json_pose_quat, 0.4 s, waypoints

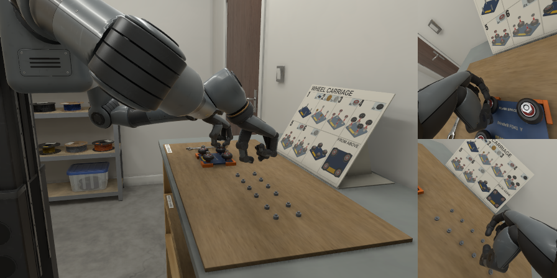R 510 -110 998, 0 0 -100, 98 19 0, 8, tips 17 29 108, 25 64 109, 6 43 75, -13 40 66. L 499 244 947, 0 0 -100, -77 -64 0, 0, tips 16 -34 107, 25 -57 109, 6 -44 71, -13 -41 63. Base. Camera 243 -835 1243, 19 95 -23, 98 -19 0
{"right": {"position": [0.510, -0.110, 0.998], "rotation": [0.001, -0.635, -0.772, 0.002], "gripper": 0.008, "thumb": [0.017, 0.029, 0.108], "index": [0.025, 0.064, 0.109], "middle": [0.006, 0.043, 0.075], "ring": [-0.013, 0.040, 0.066]}, "left": {"position": [0.499, 0.244, 0.947], "rotation": [0.002, 0.906, -0.424, -0.001], "gripper": 0.000, "thumb": [0.016, -0.034, 0.107], "index": [0.025, -0.057, 0.109], "middle": [0.006, -0.044, 0.071], "ring": [-0.013, -0.041, 0.063]}, "base": [0.000, 0.000, 0.000]}

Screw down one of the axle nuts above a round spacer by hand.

{"right": {"gripper": 0.009, "thumb": [0.017, 0.028, 0.108], "ring": [-0.013, 0.040, 0.067]}, "left": {"position": [0.499, 0.246, 0.946], "rotation": [0.001, 0.789, -0.614, -0.002], "thumb": [0.018, -0.042, 0.103], "index": [0.024, -0.048, 0.104], "middle": [0.006, -0.044, 0.066], "ring": [-0.013, -0.041, 0.059]}}
